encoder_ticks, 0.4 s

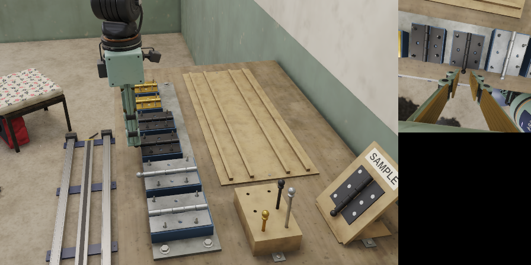R joints 28 28 122 -2 31 63, 574 -291 78, -2 -1 -100, -100 -3 2, 30. Torso joints 82. Base. Camera -305 -300 659, 82 -15 -56, -18 -98 1
2361,2363,3434,2023,2402,2761,30,82,0,0,2048

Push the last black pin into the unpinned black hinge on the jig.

2382,2386,3321,1925,2668,2608,30,82,0,0,2048
